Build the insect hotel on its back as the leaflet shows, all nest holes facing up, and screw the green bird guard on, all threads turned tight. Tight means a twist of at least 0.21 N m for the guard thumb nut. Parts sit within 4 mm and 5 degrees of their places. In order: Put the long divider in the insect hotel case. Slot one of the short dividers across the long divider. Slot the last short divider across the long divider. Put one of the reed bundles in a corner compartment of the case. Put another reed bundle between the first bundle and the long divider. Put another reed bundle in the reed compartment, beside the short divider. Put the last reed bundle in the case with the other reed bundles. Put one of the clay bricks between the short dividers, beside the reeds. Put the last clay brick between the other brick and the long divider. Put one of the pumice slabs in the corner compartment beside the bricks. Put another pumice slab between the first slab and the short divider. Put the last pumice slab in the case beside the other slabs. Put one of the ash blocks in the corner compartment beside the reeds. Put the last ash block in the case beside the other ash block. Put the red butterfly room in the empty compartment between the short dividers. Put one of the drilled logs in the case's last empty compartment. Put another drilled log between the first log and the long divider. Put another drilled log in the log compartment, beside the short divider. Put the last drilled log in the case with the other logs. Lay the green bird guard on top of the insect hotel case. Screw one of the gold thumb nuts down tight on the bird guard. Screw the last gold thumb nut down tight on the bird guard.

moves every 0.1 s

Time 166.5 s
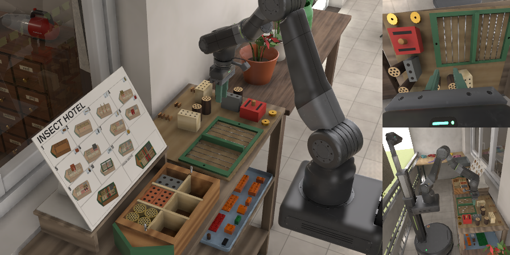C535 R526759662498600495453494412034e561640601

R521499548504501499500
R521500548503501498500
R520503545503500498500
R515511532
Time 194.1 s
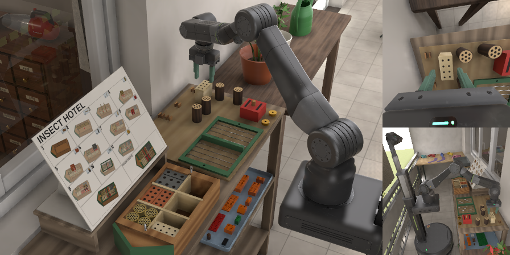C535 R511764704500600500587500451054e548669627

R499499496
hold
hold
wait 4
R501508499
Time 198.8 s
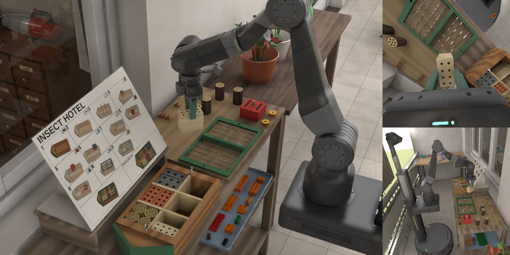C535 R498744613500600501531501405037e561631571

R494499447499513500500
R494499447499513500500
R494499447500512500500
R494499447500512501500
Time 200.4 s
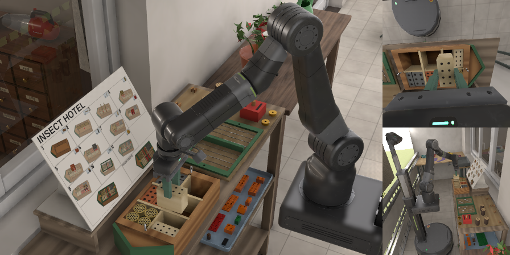C535 R485746520500600501456501410037e559633537

R499519490
R500518498
R501511501
hold
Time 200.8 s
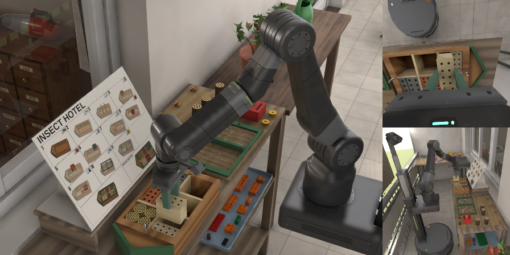C535 R485753519500600500455500411037e555635534

hold
hold
hold
hold
R501499502
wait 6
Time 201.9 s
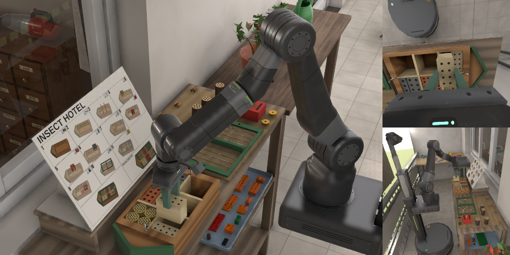C535 R485753519500600500455500411037e555635534

R501503501500500500506
R501507501
R501507500
R501506500
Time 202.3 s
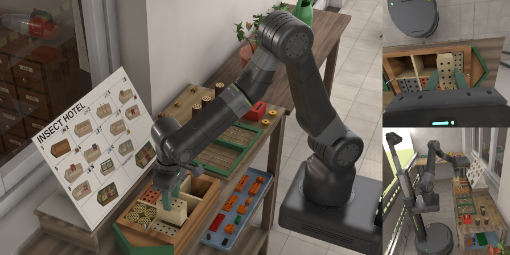C535 R485755519501600500455500411037e554636533

R501508501
R501510501
R501515501
R501520500
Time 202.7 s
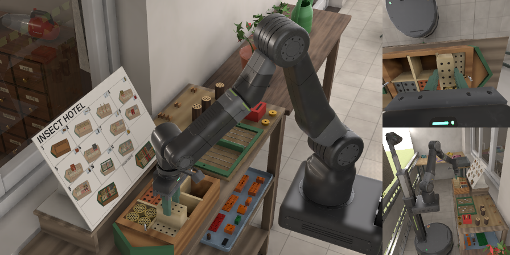C535 R485761519500600500455500411037e551638532

R501520500
R501518501
R501512501
R501507501
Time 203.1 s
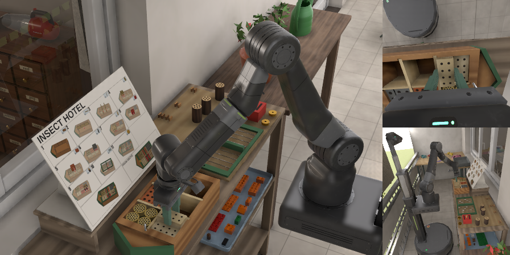C535 R485769519501600500455500411037e546641530

hold
hold
R501500500500500500510
hold
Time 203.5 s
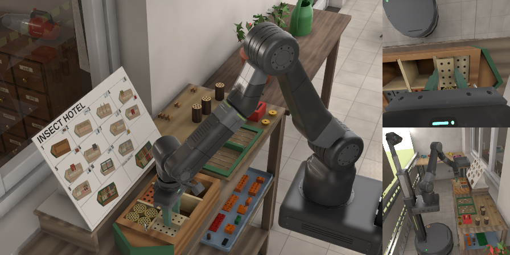C535 R485769519500600500455501411037e546642530

hold
hold
hold
hold
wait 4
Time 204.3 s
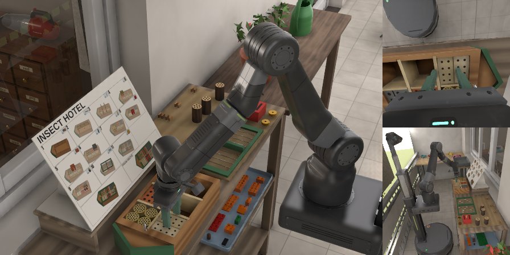C535 R485769519501600500455501411047e546642530

R501487501
R503475503499500500485
R509473516
R514479531
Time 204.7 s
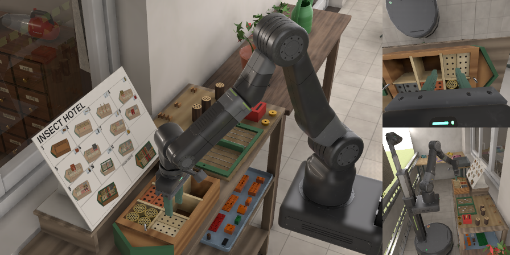C535 R487760524500600499455500411034e551637533

R519488542
R521496546
R522500547501501500500
R522500547
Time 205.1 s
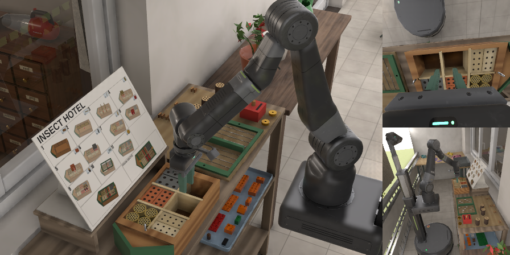C535 R495759541500600500454500411032e558632543

R522499547
R522499547
R522500547
R521500547
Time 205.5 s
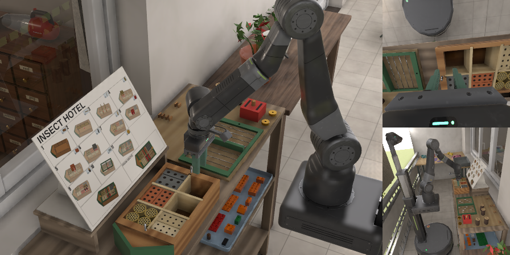C535 R506759564500600499454500411032e563629552

R521499547
R522499547
R522500547501501500500
R522500547
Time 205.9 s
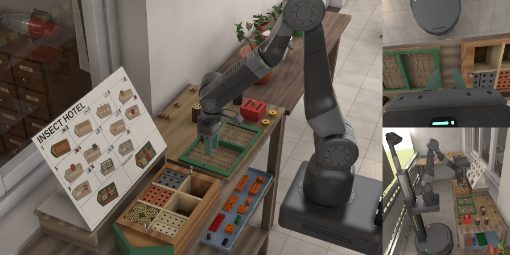C535 R514759582500600499454500411032e567628560

R521499547
R521499547
R521500547
R521500547
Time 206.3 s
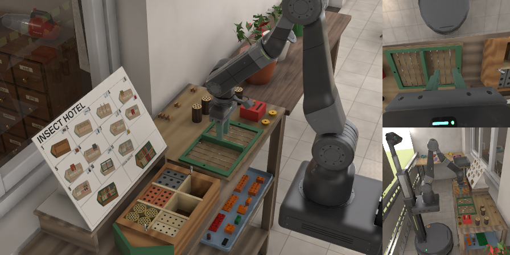C535 R525759605500600499453500412032e570628568

R521500547501501500500
R521499548
R521499548
R521500547
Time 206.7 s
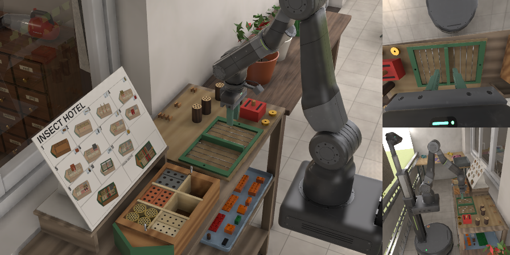C535 R535758626500600500453499412032e571629578

R521500547
R521500547
R521500547
R521499547
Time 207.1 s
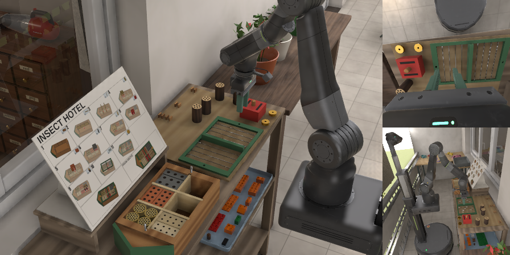C535 R543759644500600500453499412032e572632589

R520499547501501500500
R521500547
R521500546
R520502543500500499500
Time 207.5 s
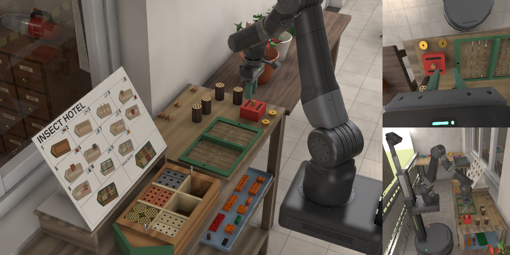C535 R553759667500600500452499412032e573636601

R515510531
R508516518
R503511507
hold
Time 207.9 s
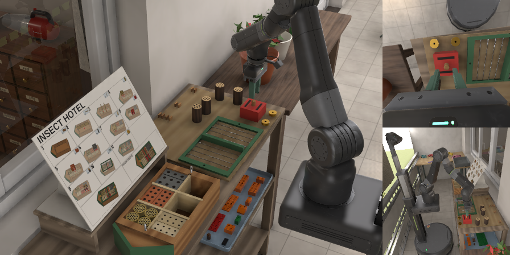C535 R557764675500600499452500412032e573641610

R501499498
hold
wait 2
R499499498
R499499497
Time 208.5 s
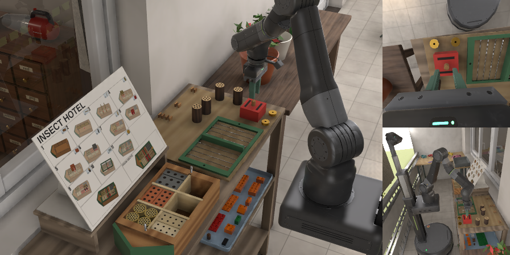C535 R557764675500600500452500412032e573641610

hold
hold
hold
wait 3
R501507499
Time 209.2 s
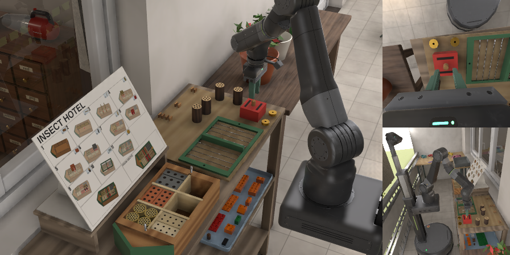C535 R556764674500600500452500412032e573641610

R501515499
R500517500
R500515499
R501513498501501500500
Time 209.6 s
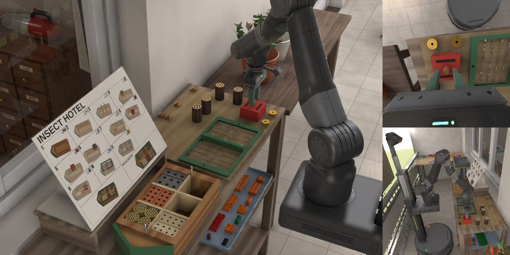C535 R556771675500600500452500412032e571644614

R501511498
R500507499
hold
hold
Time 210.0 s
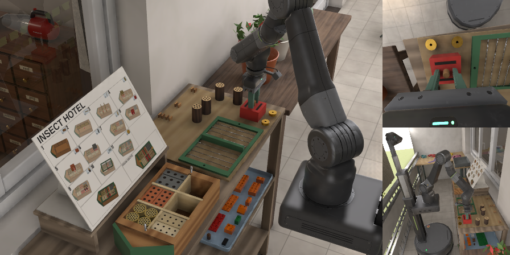C535 R557774675500600500451500413032e570646615

R501498498500500500468
hold
hold
hold
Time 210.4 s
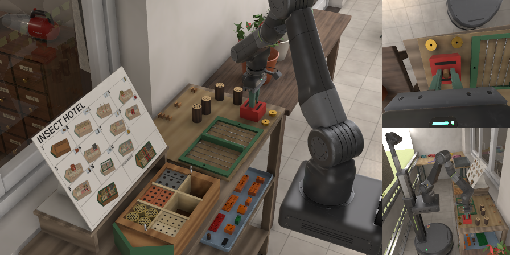C535 R557774674500600500451500413015e570645615

R500499499
hold
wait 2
R500487499
R500473499
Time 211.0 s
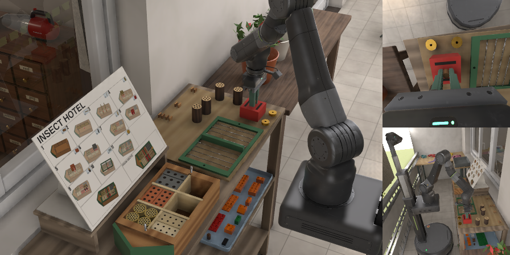C535 R556772675500600500451500413014e570644614

R501459498
R500452497
R498451492
R494457485
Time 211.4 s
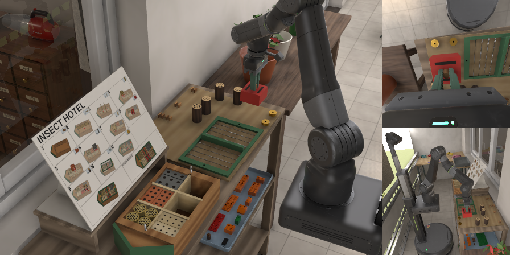C535 R556755674500600500451500413014e576636603

R487473471
R482489458500499500500
R480497452
R480499452
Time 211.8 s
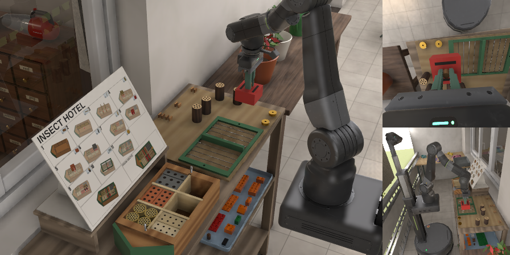C535 R549746657501600501452501412014e577630589

R479499452
R479499453
R480500453
R480500452499499501500
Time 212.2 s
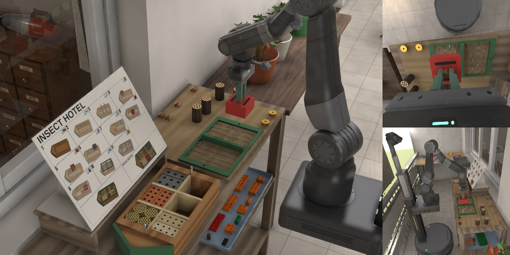C535 R539746637501600501452501412014e578627578

R479499452
R479499453
R479500453
R479500453
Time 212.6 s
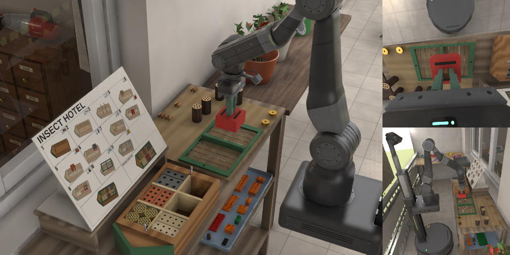C535 R530746616500600501453501412014e580625568

R479499452
R479499453
R479500453499499500500
R479500453
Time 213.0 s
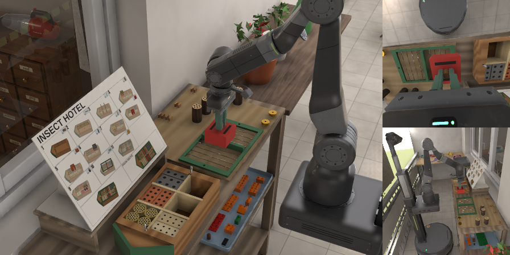C535 R521746595501600501453501412014e580624562

R479499453
R479499453
R479500453
R479500453499499501500
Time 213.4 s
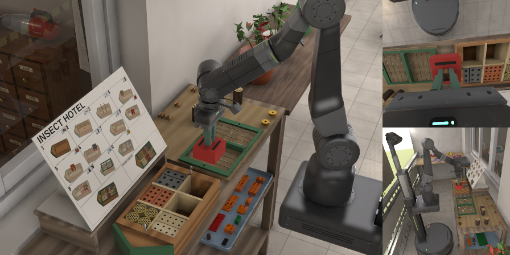C535 R511746575501600501453501412014e577625556

R478499453
R479500453
R479500453
R479499453
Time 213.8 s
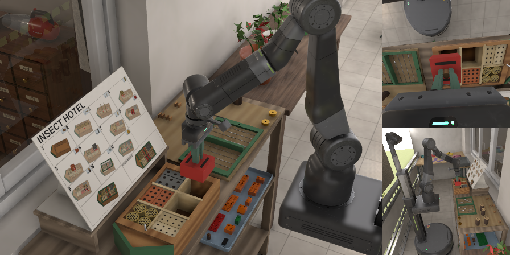C535 R502746554500600501454500411014e572626550

R479500454
R480501457
R485508468500499500500
R491516481
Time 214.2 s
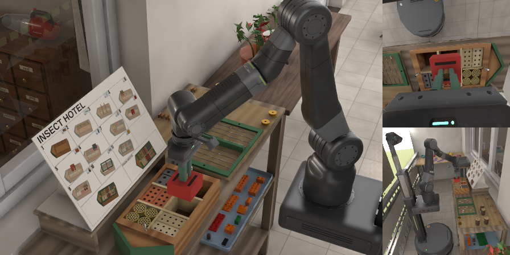C535 R494746537500600501454501411014e564629543

R496520492499500500500
R499518498
R500510501
R501503501
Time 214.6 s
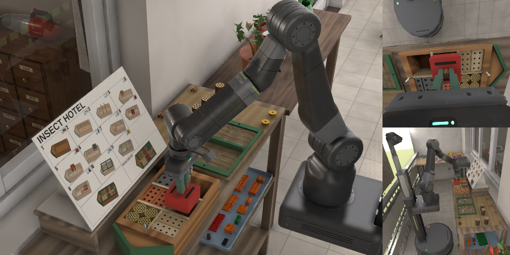C535 R492755534501600500455500411014e559632540

hold
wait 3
R501499501
R501499502
hold
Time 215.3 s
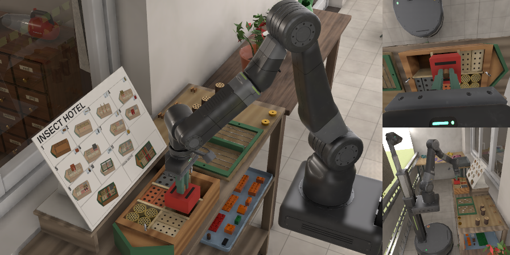C535 R492755534500600500455500411014e559632541

hold
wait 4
R502501501500500500504
R502504500
R501506500
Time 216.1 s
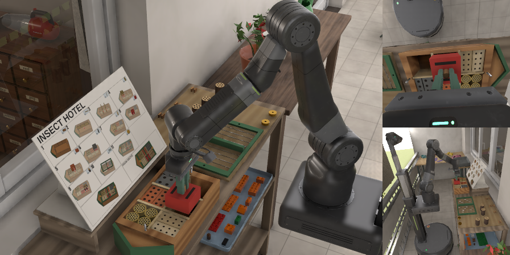C535 R493756534501600500455500411014e558632540

R501507500
R501509501
R501512501
R501518501
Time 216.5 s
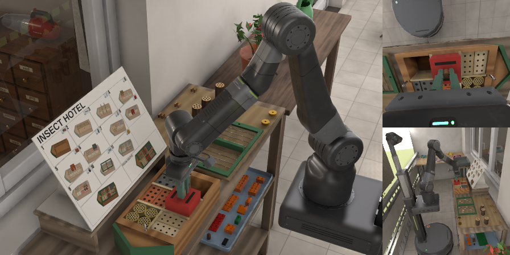C535 R493760534501600500455500411015e555634539

R501524501
R501525500
R501523500
R501517501
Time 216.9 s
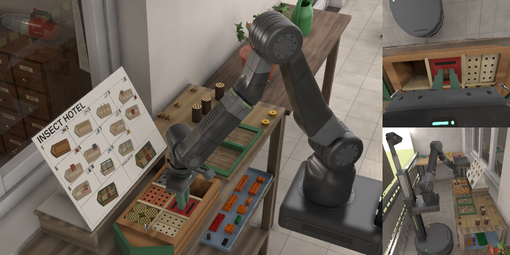C535 R493770534501600500455500411015e548638536

R501510501
R501504501
hold
hold
R501499500500500500510
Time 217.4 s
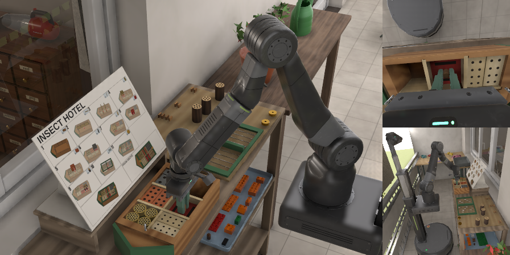C535 R493774534501600500455500411015e546640536

hold
hold
R501499501
hold
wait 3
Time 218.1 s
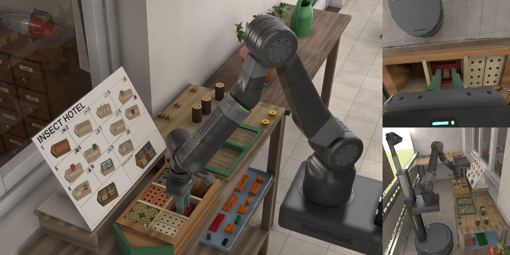C535 R493774534501600500455500411025e546640536

R501487501
R501473502
R502464508500501500500
R503463518500502500529
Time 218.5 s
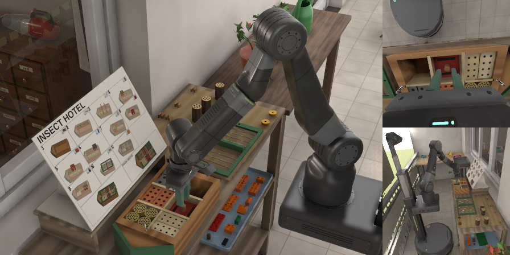C535 R493767535500600500455500411025e553635539

R504476533500503500500
R504492546500505500500
R504500552500505500500
R504500552500505500500
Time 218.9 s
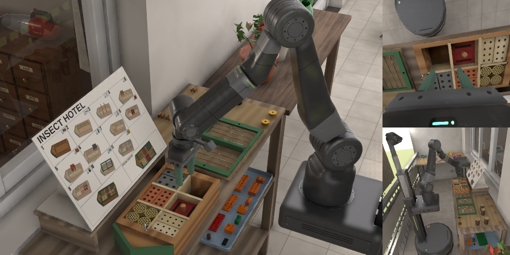C535 R494759553500600500449500414054e557632548

R505500552501505500500
R505500552501505500500
R505500552501506500500
R505500552501506500500
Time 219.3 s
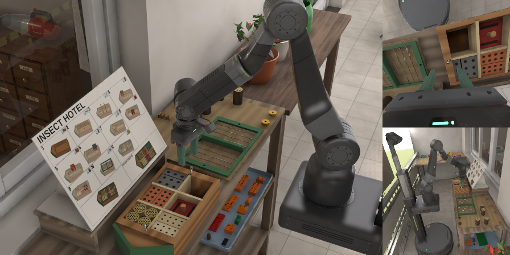C535 R496759576500600500442500419054e556632558

R504500552500505500500
R504499552500505500500
R505499552501505500500
R504500551501505500500
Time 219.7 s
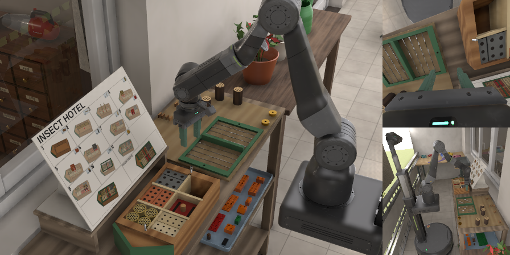C535 R498758599500600499436500423054e555634568

R505500551501505500500
R505499551501505500500
R504499551501506500500
R504500551501506500500
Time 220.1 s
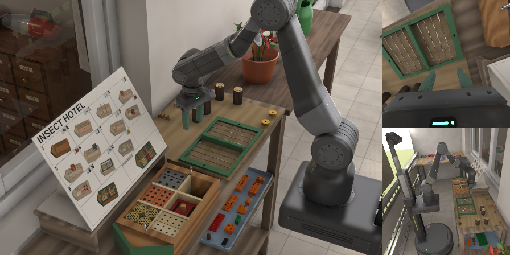C535 R500758622500600499430500429054e552637579

R505500551501505501500
R505499551500505501500
R505499551500505500500
R504500551501505500500
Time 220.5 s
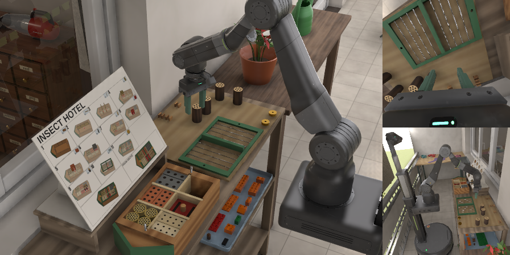C535 R502759645500600499424499435054e551642592

R504501550501505500500
R504503547501505500500
R503511533501504500500
R502517518
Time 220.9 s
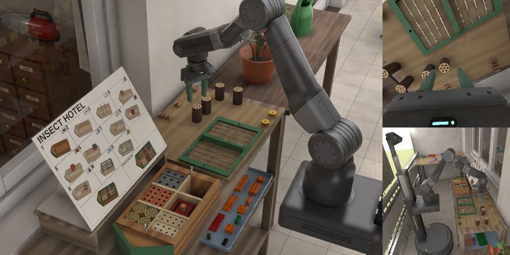C535 R503761664500600500420500440054e548649603

R501512506
hold
R501499498
hold
